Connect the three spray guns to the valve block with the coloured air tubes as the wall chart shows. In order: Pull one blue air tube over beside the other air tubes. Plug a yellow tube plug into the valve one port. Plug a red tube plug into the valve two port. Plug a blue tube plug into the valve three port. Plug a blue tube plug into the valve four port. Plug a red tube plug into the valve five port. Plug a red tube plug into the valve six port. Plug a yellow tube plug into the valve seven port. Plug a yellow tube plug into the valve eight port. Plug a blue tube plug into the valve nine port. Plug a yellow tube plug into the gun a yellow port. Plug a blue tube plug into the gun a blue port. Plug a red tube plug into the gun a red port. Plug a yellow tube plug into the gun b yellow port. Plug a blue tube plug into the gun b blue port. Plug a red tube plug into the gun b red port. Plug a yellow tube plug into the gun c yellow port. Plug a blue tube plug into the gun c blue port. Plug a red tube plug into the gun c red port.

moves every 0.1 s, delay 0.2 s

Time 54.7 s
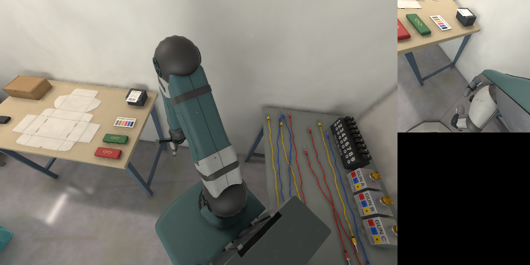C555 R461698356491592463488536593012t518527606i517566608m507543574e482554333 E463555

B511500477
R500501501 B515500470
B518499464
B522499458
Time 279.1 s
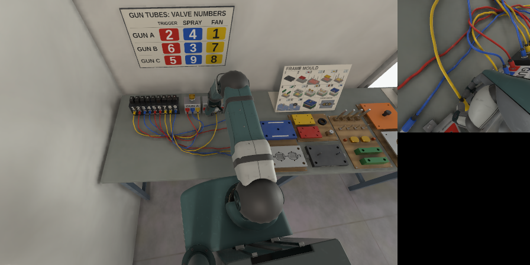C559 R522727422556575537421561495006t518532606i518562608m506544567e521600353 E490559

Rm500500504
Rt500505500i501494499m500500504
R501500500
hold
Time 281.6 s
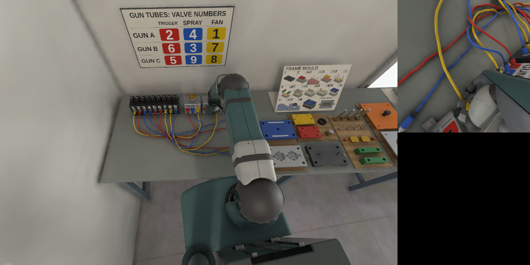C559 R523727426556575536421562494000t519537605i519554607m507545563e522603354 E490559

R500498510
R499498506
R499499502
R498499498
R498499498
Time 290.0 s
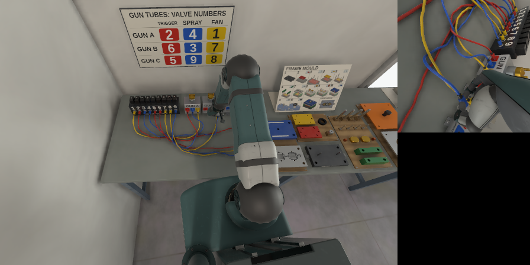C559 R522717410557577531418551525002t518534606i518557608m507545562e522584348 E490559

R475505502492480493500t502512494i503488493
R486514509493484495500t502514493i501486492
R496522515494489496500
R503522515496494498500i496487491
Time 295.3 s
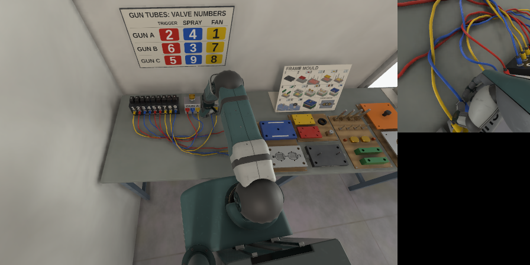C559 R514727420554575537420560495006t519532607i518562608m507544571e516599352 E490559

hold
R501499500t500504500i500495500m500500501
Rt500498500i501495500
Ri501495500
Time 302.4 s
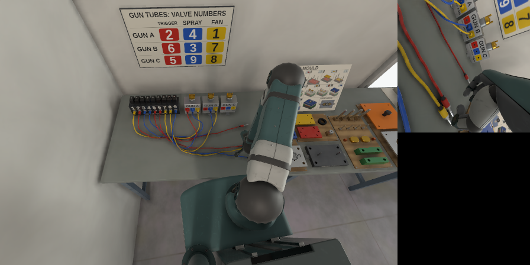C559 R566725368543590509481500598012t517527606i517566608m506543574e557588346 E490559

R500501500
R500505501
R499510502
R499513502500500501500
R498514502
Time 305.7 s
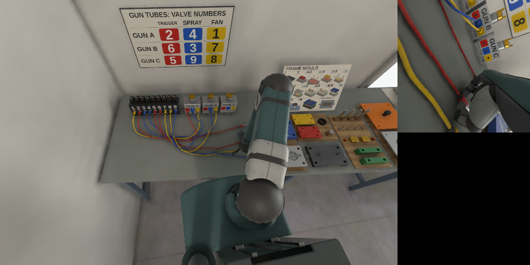C559 R565737375541591509478500598002t518534606i519558608m507543565e555600350 E490559

R501480500499499499500t501511494i502488493m500501499
R500467501497496497500t500507496i502492495m500501499
R497459502494492495500t500504498i501494496
R488464507492486493500
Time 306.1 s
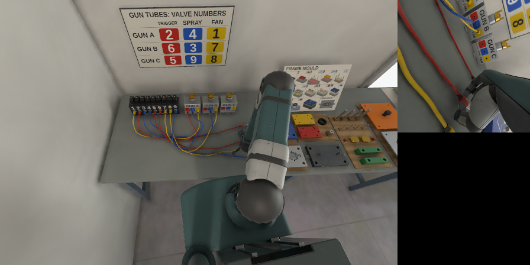C559 R565732375542590509477501597001t518534605i518558608m507545563e554592348 E490559

R479474513491481492500t500506497i501492495
R471487517491479492500t500505497i502493496
R467495519491478492500t500504498
R465499520492477492500
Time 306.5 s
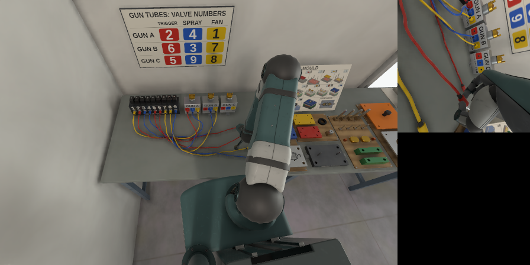C559 R559718379549587509457515589002t518534606i518558608m506545562e546578345 E490559

R464499520493477492500
R463500519493478493500t500505498
R463500519493478493500
R463500520493477492500t500506497i500491495
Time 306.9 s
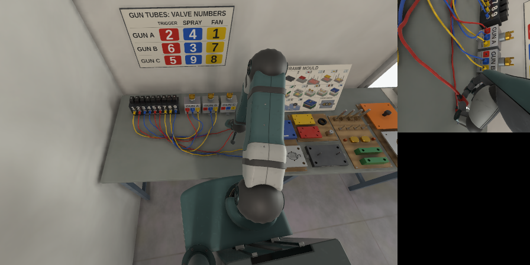C559 R545718387555582517434531568002t517534605i520558608m506545562e535577346 E490559

R462500520493477492500t501508496i501490494
R462500519493477493500t501509495i502488493
R461499519493477493500t502511494i503487492
R461499520494477493500t502512494i503486492
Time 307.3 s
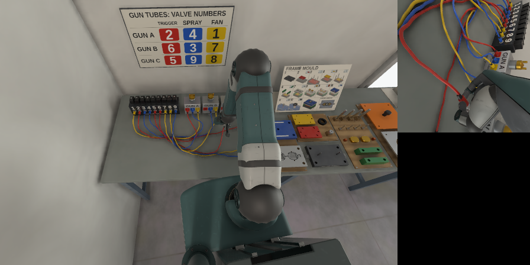C559 R531718396557577527420545540002t517535605i518558608m506545562e525578347 E490559

R461500520494477493500
R462501521494477493500t501512494
R465503523494478493500
R477513525495483495500
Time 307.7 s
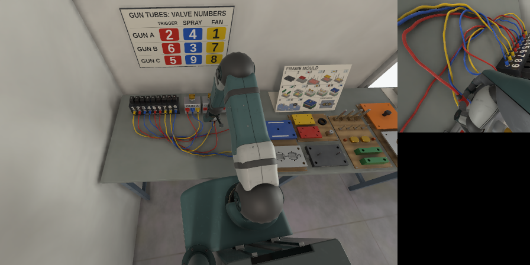C559 R515717404554574539418556508002t517535606i518557608m506545562e516582347 E490559

R490522525496488496500
R500523521498493498500
R504517514499497499500
R503508506t502514493i503485491
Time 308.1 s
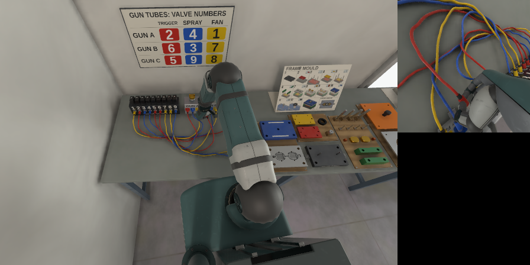C559 R507724415550573546423562485001t517535606i518557608m506545562e513595350 E490559

Rt502512494i503486492
R500500500t502508497i502490495
Rt501506498i501492496
hold
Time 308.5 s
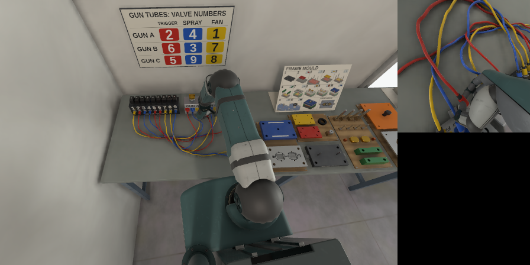C559 R508727417550573546424563484001t517535606i519557609m506545562e513598351 E490559

Rt501507497
R501500501498502500500
R501500504496505501500
R501500506496506501500
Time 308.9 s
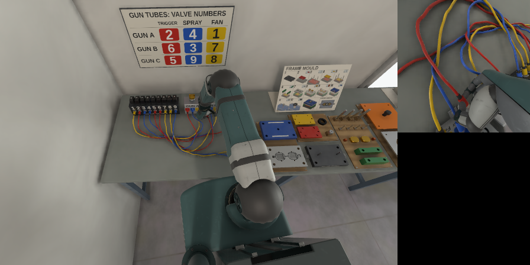C559 R508727417550573546424562484002t517534606i518557609m506545562e513598351 E490559

R500500508497505501500
R499500508498505501500
R498500507499506501500
R497500506499507502500
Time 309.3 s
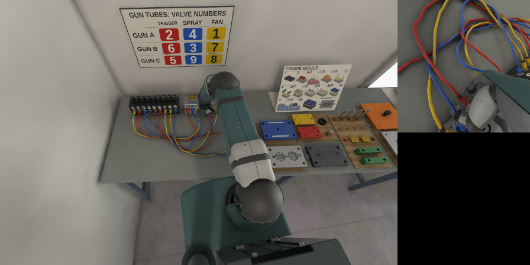C559 R508727420553576538422561487002t517534606i518557609m506545562e513601352 E490559

R496499505500508502500t501508497i502491495
R497500503500506502500t501509496i502489494
R499500502500503501500t501511495i502488493
R500500501t502512494i503487492
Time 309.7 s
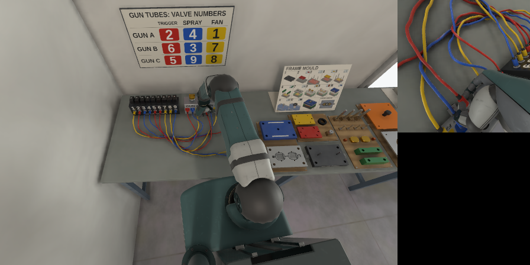C559 R507727422555577532420559494002t517534606i519557609m506545562e513603352 E490559

Rt502514493i503486491
Rt502515492i503485490
R499499501503499500500
R498499500508496501500
R498499499511493500500i502485490
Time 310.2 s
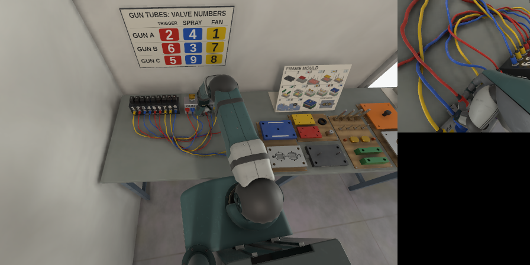C559 R507727422555577532419559495001t517534606i519557609m506545562e513603352 E490559

R498499498511493500500
R498499498511493500500
R497498498512493500500
R498498498509495500500
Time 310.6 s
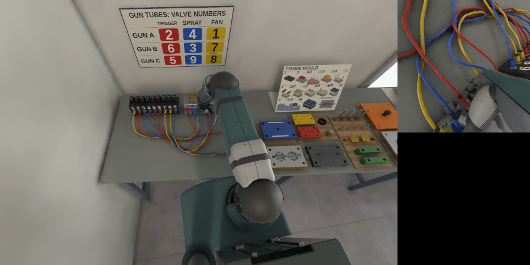C559 R506727422551572546419559497002t517534606i519557609m506545562e512599351 E490559

hold
R499499498
hold
hold
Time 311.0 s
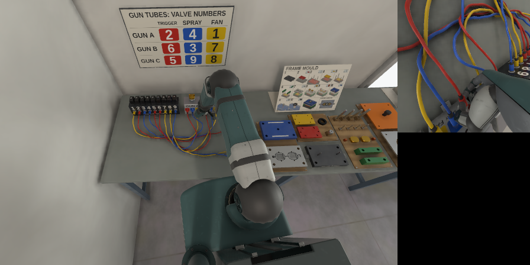C559 R505726422549568555419559499002t517534606i519557610m506545562e512597351 E490559

Rt502518490i503482487
R499499499t503523486i504478483
R499499502501498499500i505477482
R499499506t503523485
R499499509
R499498512501500500500
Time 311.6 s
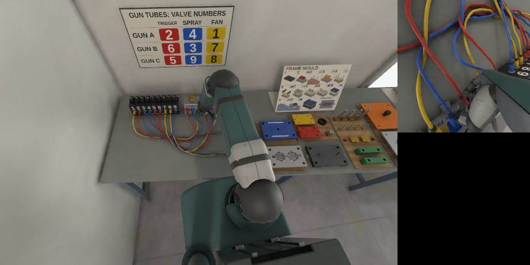C559 R505726423548567556419559498002t517534607i519557610m506545562e512598351 E490559

R500498511
R501498509
hold
hold
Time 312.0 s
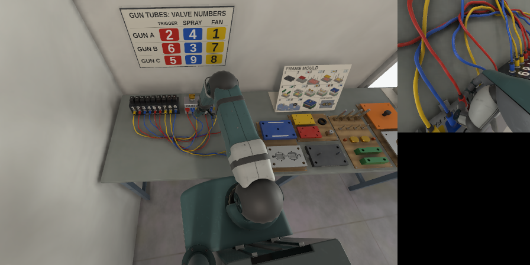C559 R505727425548567556420560498002t519534607i519557610m506545562e512599352 E490559

R502497509
R502496509t502523486i505478484
hold
R502496509
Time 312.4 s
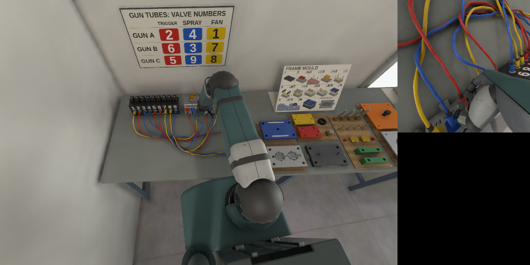C559 R505727425548567556420560497002t519534607i519557610m506545562e512599352 E490559

R502498509
R502500509t502522486i505479484
hold
R501500509
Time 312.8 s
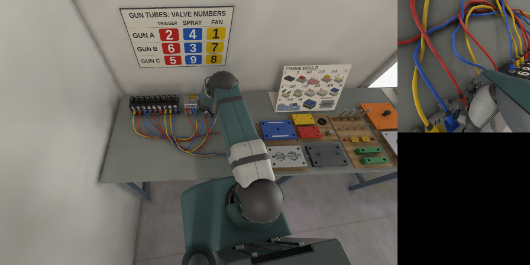C559 R504727425548567556420560497002t519534607i519556610m506545562e512600352 E490559

R501499509
R502498509
hold
hold
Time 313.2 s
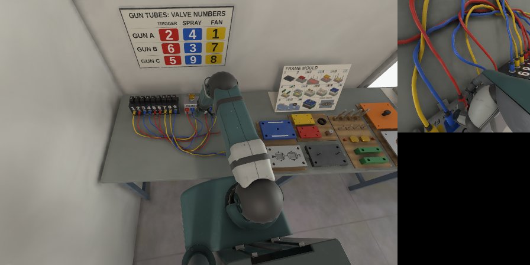C559 R504727425548567556420560497002t519533607i519556610m507545562e511600352 E490559

R502498505t501520488i504482486m500500502
R502498501t500512493i502491492m500498504
R502498500t499502498i500502497m500497507
R502498500501500500500t499499499i499506498m500500510
R503499498502496498500t499499499i499506499m500501510
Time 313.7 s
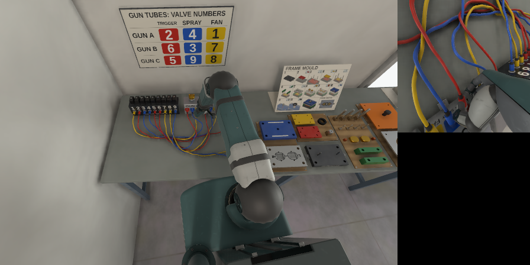C559 R504726424548567557420560497001t519533607i519556609m507543564e511599351 E490559

R503501495503491496500t499498499i499506499m499503508
R502502493504488494500i499505500m499503507
R502503489505487494500t499500500i499505500m499504506
R503504488506487493500t500501500i499505501
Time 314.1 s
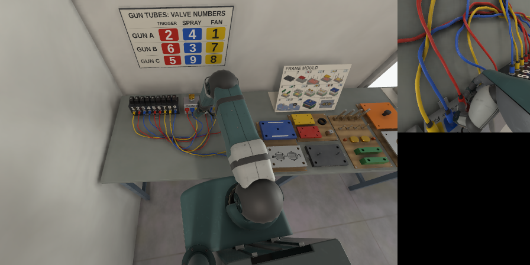C559 R504726424545563563422562493004t518532606i518560607m507541572e511597351 E490559

R504503491506488494500t500505500i500498501m500502502
R504502493503492495500t500503500m500501499
R504501496t501500500i501495500
Ri501495500m500500499
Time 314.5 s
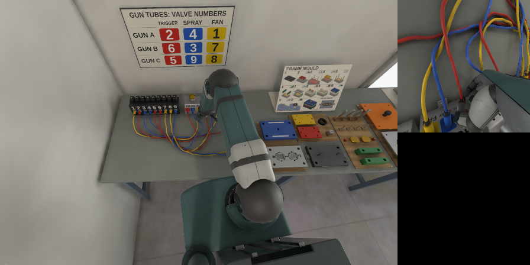C559 R505726421539554574429569486006t517532607i518563608m506544576e511597351 E490559

Ri501495500
Rt500499500i500495500
Ri501495500
Ri501495500
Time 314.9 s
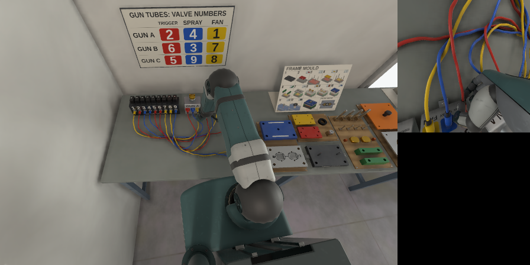C559 R505726421538554575430570485003t518532606i519557608m506544574e512597351 E490559

Rt500503499i500498498
Rt501509496i501493495m500500498
Rt501515493i502488492m500500497
R500500500t502515492i503486491m500500497
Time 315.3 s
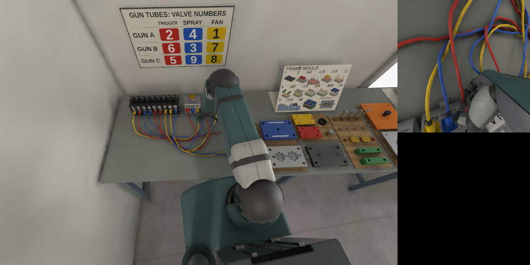C559 R506726421538554575430570485000t518534606i519554608m506544574e512596351 E490559

Rt502515492m500500497
Rt502516491i503485490m500500497
R500500501m500500497
R499500506t501513494i503488493m500500497
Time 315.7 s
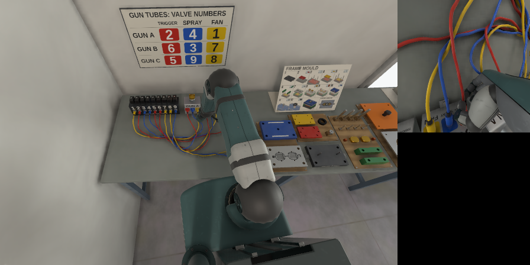C559 R505726420538554575430570485000t518535606i519553608m506544570e512597351 E490559

R498499511t500508496i501492495m500500497
R498499515501500500500t500510496i502491495m500500497
R499499517t500511495i502489494m500500497
R499499519t500512495i503487493m500500497
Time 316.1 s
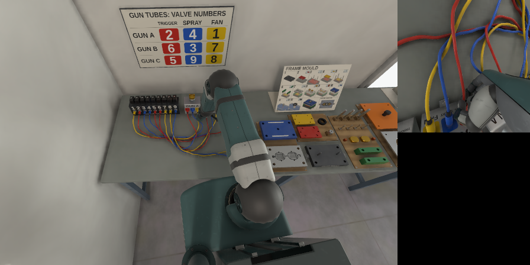C559 R505727423538554575430570484000t519536604i519553607m506544566e512598352 E490559

R499498520t500514494i503486492m500501498
Rt500515493i503485491
R499497512t500516492i503484490m500501499
R498498512
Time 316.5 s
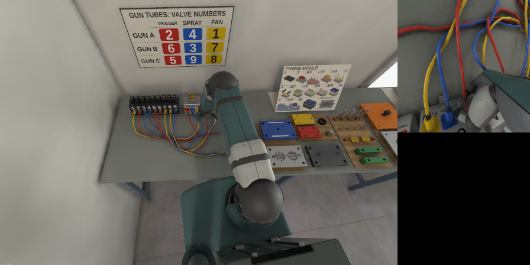C559 R505727426538554575431570485000t519537604i519553607m506545563e512599352 E490559

hold
R499498512501500500500
R499498513
hold
R499498510
R499498505
R499498500
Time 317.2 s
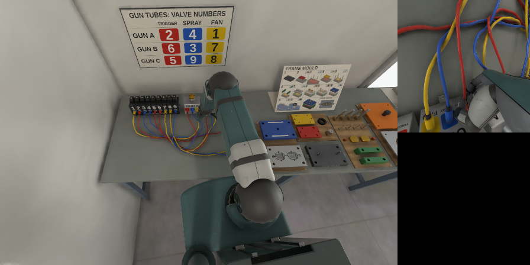C559 R505727426538554575431570485000t520537604i520553606m506545563e512600352 E490559

R499498496
R500498497
R500499498
hold
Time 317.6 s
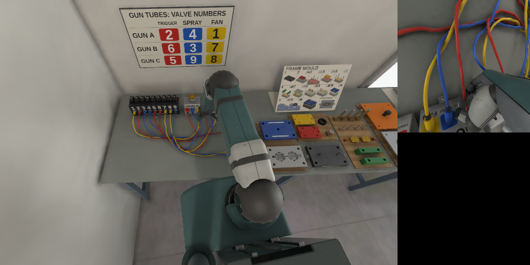C559 R505727424538554575430570485000t519537605i520553608m506545562e512598351 E490559

hold
R500499499t501515492i503486490m500500501
R500499500t500506498i501496495m500499505
Rt499496502i499508499m500499506
R499498499t498491502i498513500m500499509
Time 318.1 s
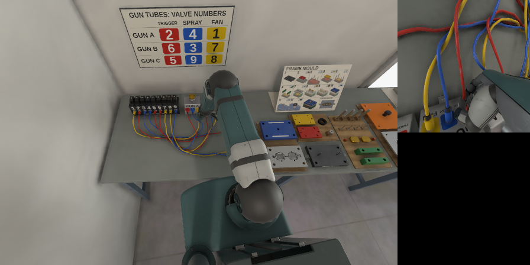C559 R505727424538554575430570485000t519537605i519553608m506545564e512598351 E490559

R495492494500499500500t498490502i498513500m500499509
R491484488500500501500t499493500i499507500m500500508
R492474479500506505500t500498499i500502500m499501506
R498470470501512509500
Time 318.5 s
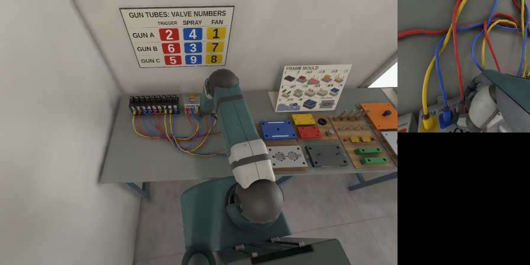C559 R504723422537554576430570485012t517527607i517567607m506543575e511594350 E490559

R513476466501519512500t500501500m500501500
R528487466501523513500m500500498
R539497470500525513500i500499500
R542501472501526513500m500500498
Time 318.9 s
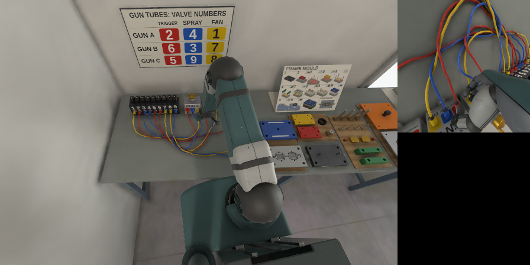C559 R509714409546559566419558505012t517528606i518567608m506544577e514581347 E490559

R543502472502526513500
R543502471502526513500
R542501473502526512500
R542501473502526512500
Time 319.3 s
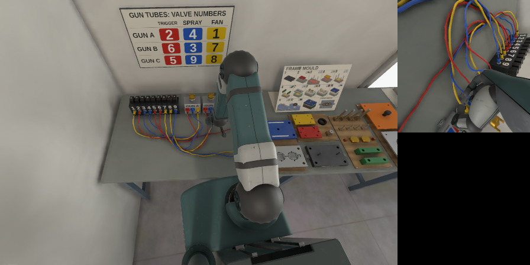C559 R526715396555568548417542537012t517528607i518566608m506544575e523578347 E490559

R542502473503526512500
R541502473504526512500
R540502474504526512500
R540502474504526511500
